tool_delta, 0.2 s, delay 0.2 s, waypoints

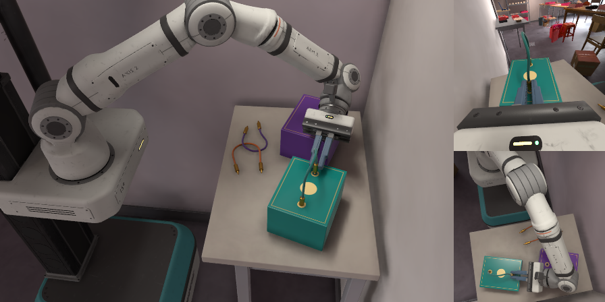R 165 672 622, -36 41 -84, -92 1 40, 9. Camera 1498, -4 71 71, 100 6 0

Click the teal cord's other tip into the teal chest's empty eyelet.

R493500504500500500492
